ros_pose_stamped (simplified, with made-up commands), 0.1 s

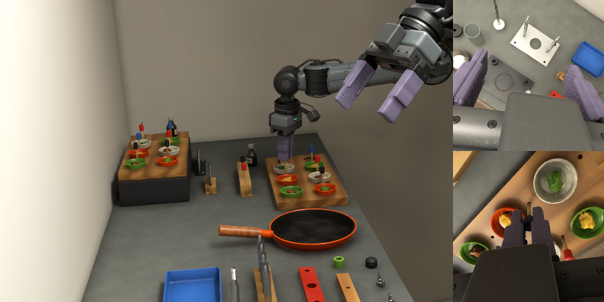R 411 -422 87, 8 -7 -99, -65 -76 0, 12. L 462 383 420, 67 22 -71, 31 -95 0, 94. Base. Camera 792 1320 673, -12 -95 -30, -99 15 -7
right_pose: {position: {x: 0.4111, y: -0.4216, z: 0.0867}, orientation: {x: 0.938, y: -0.344, z: 0.049, w: 0.018}}
right_gripper: {position: 0.0121}
left_pose: {position: {x: 0.4619, y: 0.3834, z: 0.4201}, orientation: {x: -0.912, y: -0.143, z: -0.379, w: 0.060}}
left_gripper: {position: 0.0940}
base: {forward: 0.0000, left: 0.0000, turn_left: 0.000}

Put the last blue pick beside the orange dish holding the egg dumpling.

right_pose: {position: {x: 0.4118, y: -0.4217, z: 0.0851}, orientation: {x: 0.938, y: -0.344, z: 0.048, w: 0.017}}
right_gripper: {position: 0.0091}
base: {forward: -0.0001, left: 0.0000, turn_left: 0.000}
